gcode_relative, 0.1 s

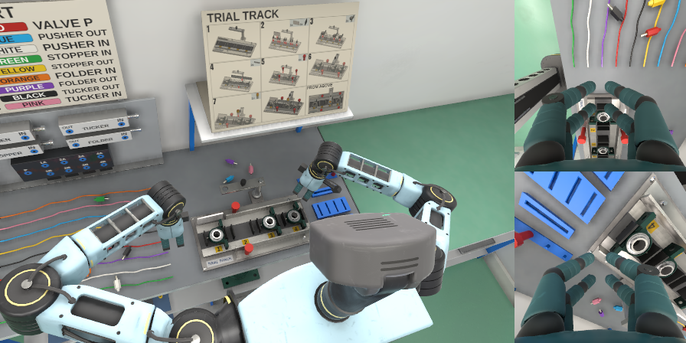R 444 -216 100, 7 4 -100, -64 77 -2, 14, tips 18 -15 131, 19 15 131, -19 15 131, -19 -15 131. L 375 231 149, 0 0 -100, 100 -1 0, 11, tips 19 14 131, 19 -14 131, -19 -14 131, -19 14 131. Base. Camera -2 256 1107, 46 -29 -84, -30 -94 15

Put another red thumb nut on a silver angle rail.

T1 G91 G1 X11.7 Y-20.8 Z-3.0 A0.3 B-0.4 C-5.8 S14.4
